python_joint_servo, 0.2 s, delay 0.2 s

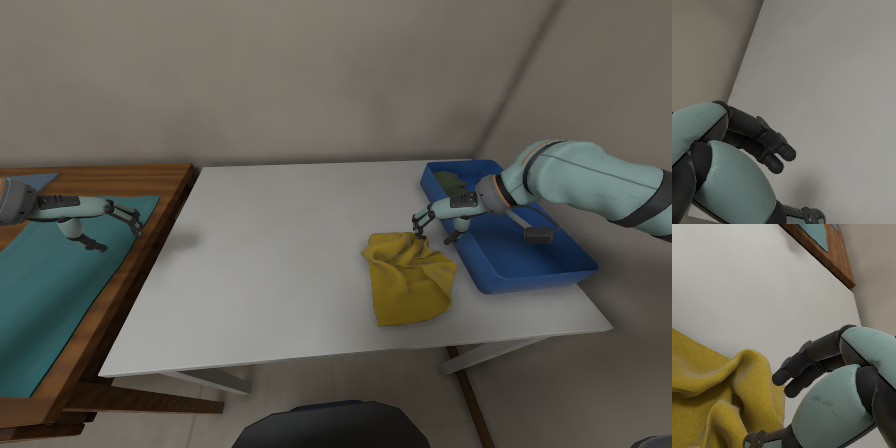R joints 54 91 -36 123 125 -64 -4, 439 -237 142, 0 0 -100, 42 91 0, 40, tips 13 13 105, 18 66 106, 3 65 105. L joints 29 95 -11 106 134 -71 -12, 474 361 154, -1 -1 -100, -64 77 0, 41, tips 13 -12 105, 18 -66 106, 3 -66 105. Torso joints 180. Base. Head -6 37. Camera 186 -8 493, 65 -8 -76, -10 -100 2
right.servo_j([0.941, 1.584, -0.636, 2.148, 2.180, -1.125, -0.065])
right.gripper.move(0.040)
right.move_thumb(0.013, 0.013, 0.105)
right.move_index(0.018, 0.066, 0.106)
right.move_middle(0.003, 0.065, 0.105)
left.servo_j([0.502, 1.651, -0.199, 1.855, 2.335, -1.233, -0.201])
left.gripper.move(0.041)
left.move_thumb(0.013, -0.012, 0.105)
left.move_index(0.018, -0.066, 0.106)
left.move_middle(0.003, -0.066, 0.105)
torso.move(0.180)
base.move(0.000, 0.000, 0.000)
head.move(-0.099, 0.650)

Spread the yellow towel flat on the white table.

right.servo_j([0.945, 1.436, -0.699, 2.338, 2.069, -1.148, -0.060])
right.move_thumb(0.013, 0.012, 0.105)
right.move_index(0.018, 0.066, 0.105)
left.move_thumb(0.013, -0.012, 0.104)
left.move_middle(0.004, -0.066, 0.105)
